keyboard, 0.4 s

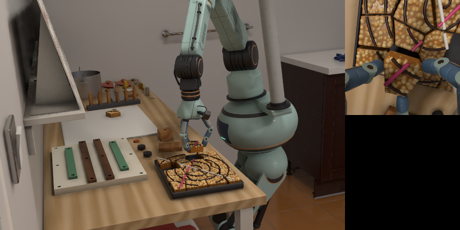R 39 492 1346, 0 100 0, -100 0 1, 56, tips 0 -35 147, 32 18 146, -32 18 146. Base. Camera 1418, -2 28 96, 100 6 0

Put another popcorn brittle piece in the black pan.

> f19 w5 k4 l1 x15 middle -1 -1 0
